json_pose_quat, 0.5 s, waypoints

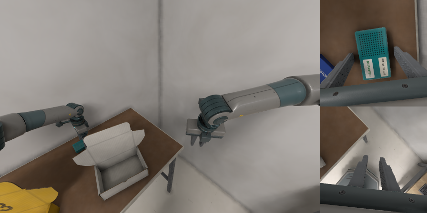R 474 -199 227, 26 -6 -97, -21 -98 0, 28. L 677 451 17, -10 12 -99, 75 66 0, 100. Base. Camera 143 -6 705, 79 -6 -61, -8 -100 0
{"right": {"position": [0.474, -0.199, 0.227], "rotation": [0.015, 0.986, -0.105, 0.131], "gripper": 0.028}, "left": {"position": [0.677, 0.451, 0.017], "rotation": [0.071, -0.413, -0.907, -0.033], "gripper": 0.100}, "base": [0.000, 0.000, 0.000]}

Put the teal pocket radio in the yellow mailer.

{"right": {"position": [0.475, -0.199, 0.227], "rotation": [0.014, 0.986, -0.105, 0.131]}, "left": {"gripper": 0.065}}
